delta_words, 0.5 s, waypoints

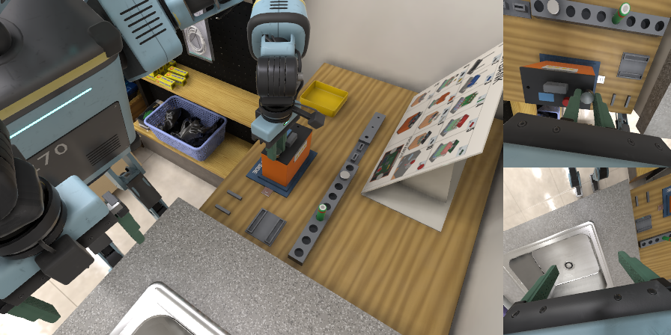R -210 363 124, 0 100 0, 65 0 76, 110. L 25 565 466, 0 100 0, -64 0 -77, 23. Base. Camera 692, -5 80 59, 100 6 0

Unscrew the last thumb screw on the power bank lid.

R right 0 L right 0 ccw 68 close 11
